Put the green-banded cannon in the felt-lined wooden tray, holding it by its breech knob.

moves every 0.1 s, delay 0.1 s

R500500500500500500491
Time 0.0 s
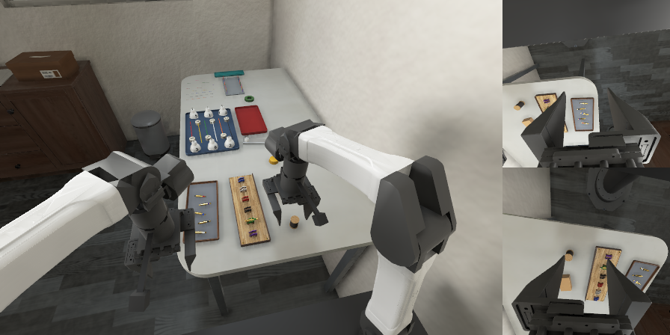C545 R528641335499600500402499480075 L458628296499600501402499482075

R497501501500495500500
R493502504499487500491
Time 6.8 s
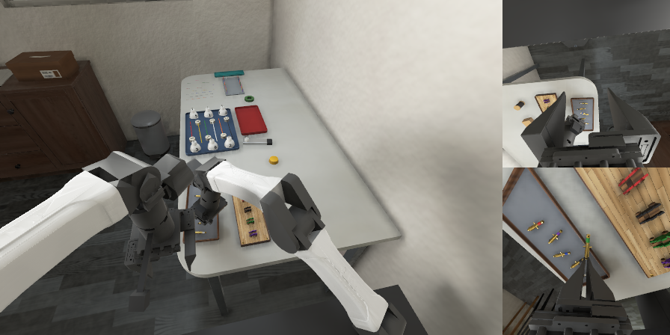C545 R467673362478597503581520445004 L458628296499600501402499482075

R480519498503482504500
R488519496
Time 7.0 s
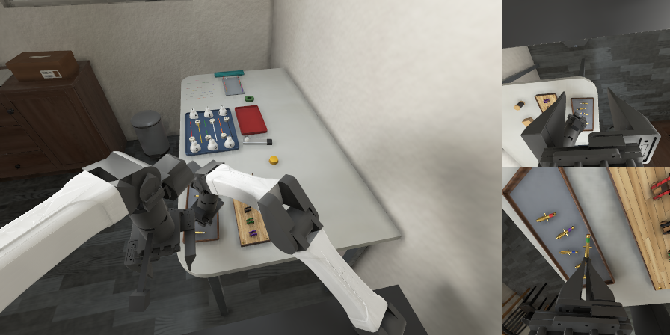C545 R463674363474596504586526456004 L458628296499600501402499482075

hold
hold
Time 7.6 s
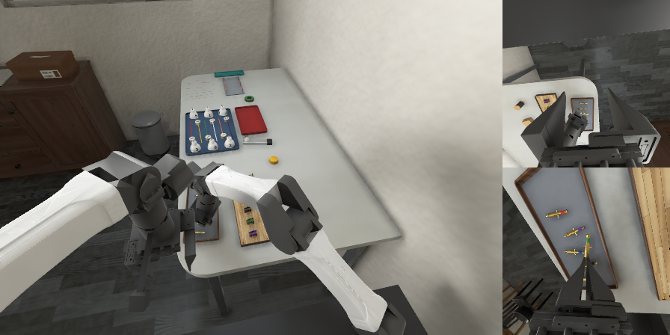C545 R461675364471596505589529464004 L458628296499600501402499482075

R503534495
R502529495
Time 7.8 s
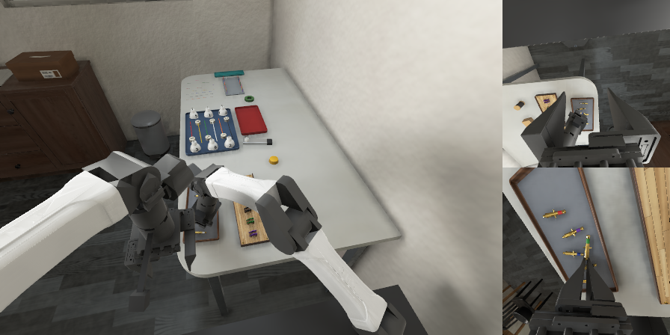C545 R461677364471596505589528463004 L458628296499600501402499482075

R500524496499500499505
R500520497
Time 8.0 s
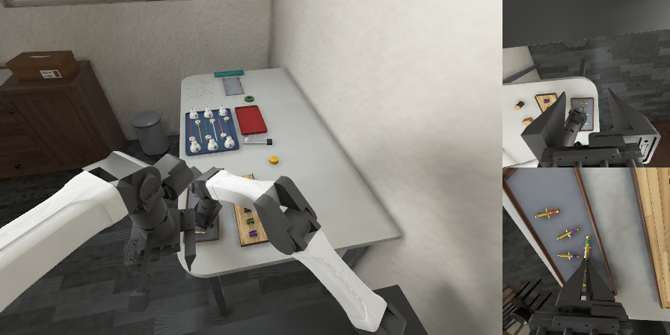C545 R461680364472596504589527463004 L458628296499600501402499482075

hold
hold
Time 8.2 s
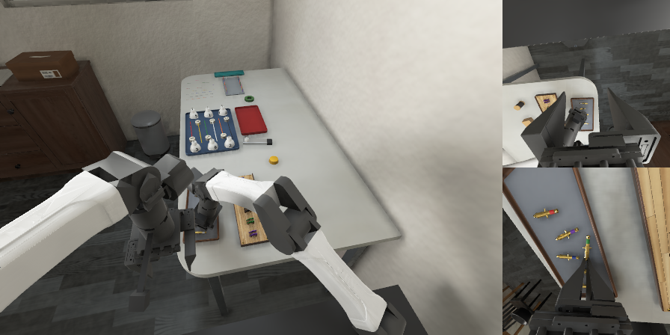C545 R461680364472596505589528463004 L458628296499600501402499482075

R501518496
hold
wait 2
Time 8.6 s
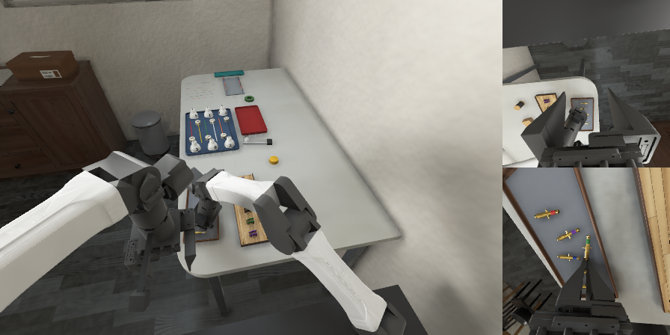C545 R461680364471596505589529463004 L458628296499600501402499482075

hold
R500502499500500500500
R498489502501500502510
R498486502502500502507
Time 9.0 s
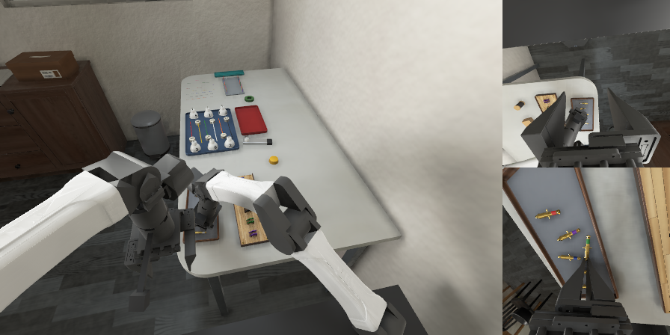C545 R461680364471596505589529464004 L458628296499600501402499482075

R497486502
hold
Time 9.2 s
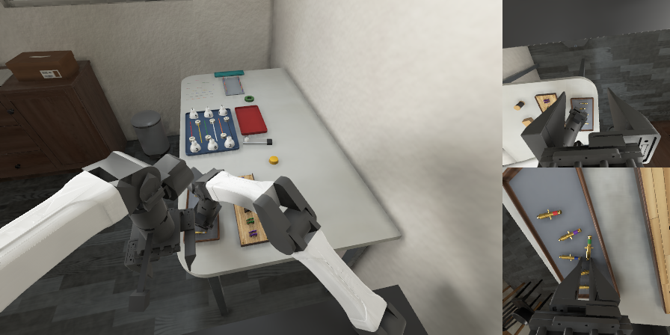C545 R461680364471595506588529464012 L458628296499600501402499482075

R498486500
R497479500
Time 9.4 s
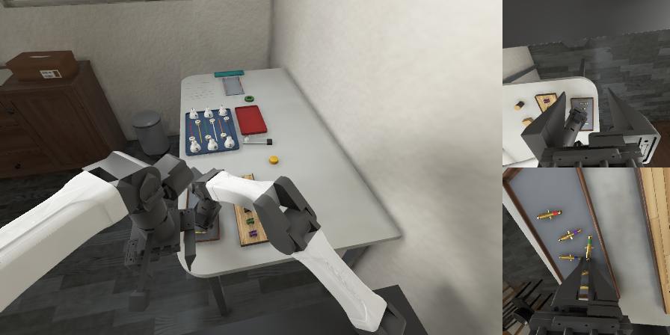C545 R461680364471595506588529464011 L458628296499600501402499482075

R497470500501500502500
R501458501
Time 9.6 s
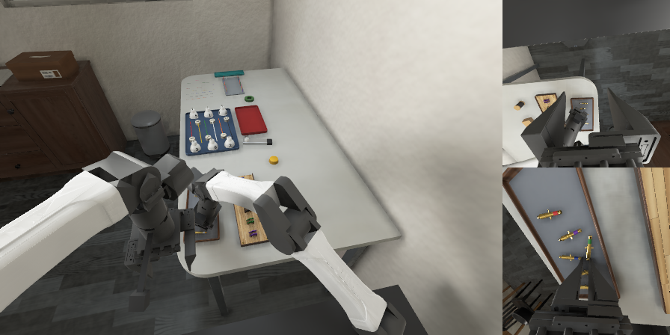C545 R461680364471595506588529464011 L458628296499600501402499482075

R505447502502500503534
R513443502502499503500
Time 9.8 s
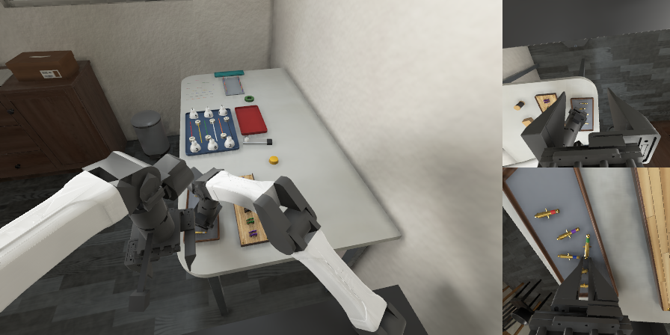C545 R462679364472596505589528463012 L458628296499600501402499482075

R519443500501499503540
R522454501502499503532
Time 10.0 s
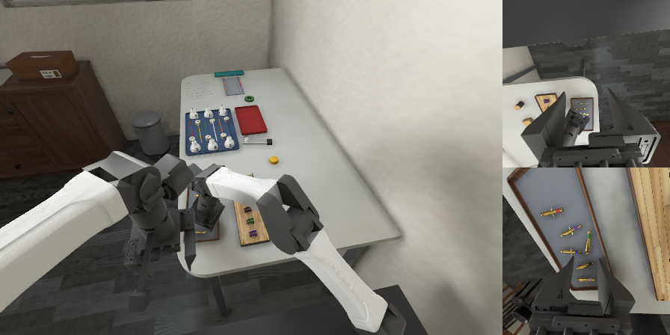C545 R462673364471595505588529463054 L458628296499600501402499482075

R523470502501499502500
hold
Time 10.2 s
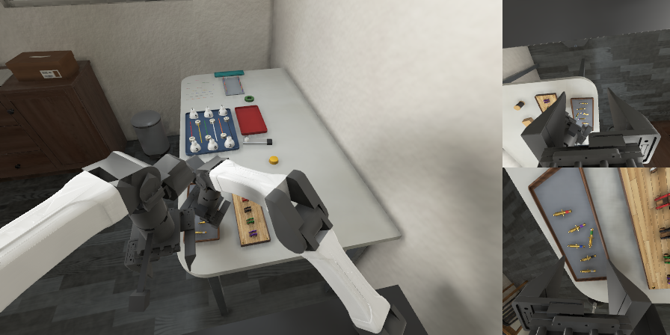C545 R465665365469595507588532464075 L458628296499600501402499482075

hold
R503494500500498502500
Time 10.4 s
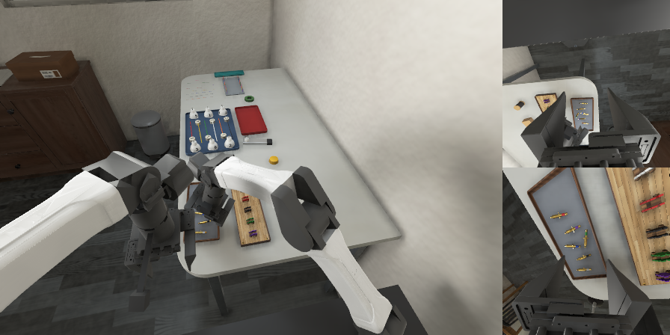C545 R468665365470595507588530463075 L458628296499600501402499482075

hold
hold
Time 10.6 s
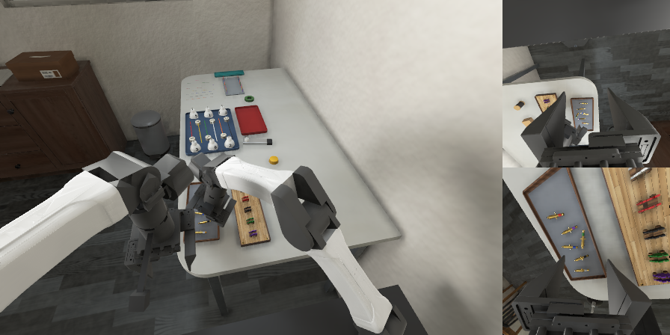C545 R469666365471595506588530463075 L458628296499600501402499482075

hold
hold
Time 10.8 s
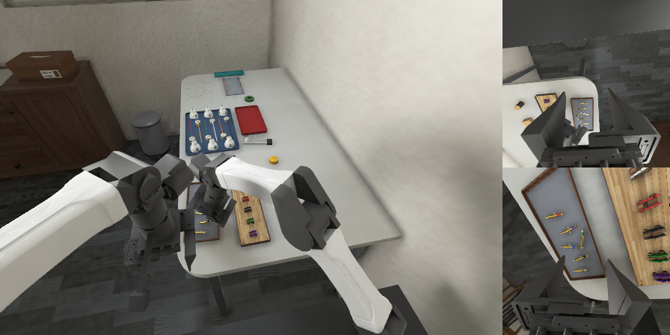C545 R469666365471595506588529463075 L458628296499600501402499482075

hold
hold
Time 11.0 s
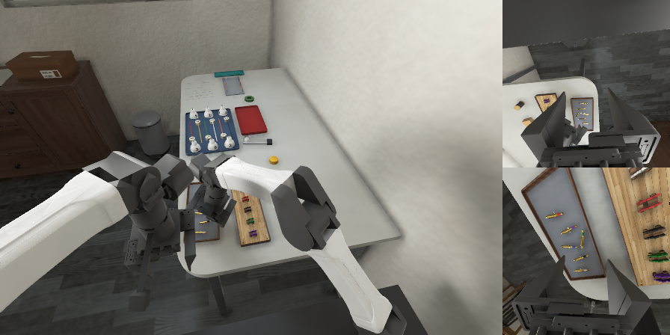C545 R469666365471595506588529463075 L458628296499600501402499482075

hold
hold
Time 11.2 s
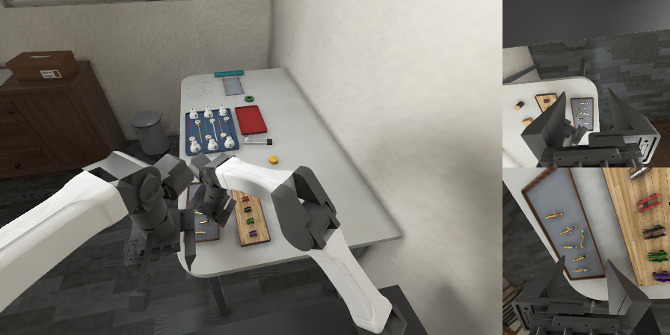C545 R469666365471595506588529463075 L458628296499600501402499482075

hold
hold
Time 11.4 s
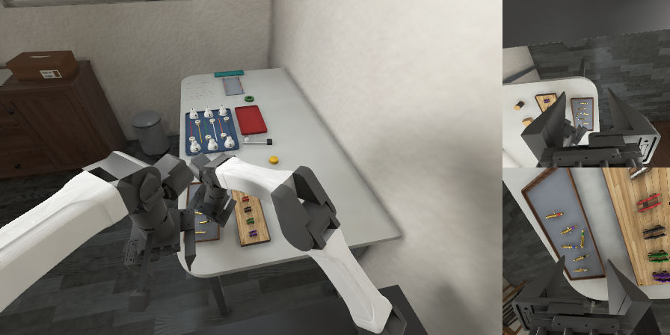C545 R469666365471595506588529463075 L458628296499600501402499482075

done
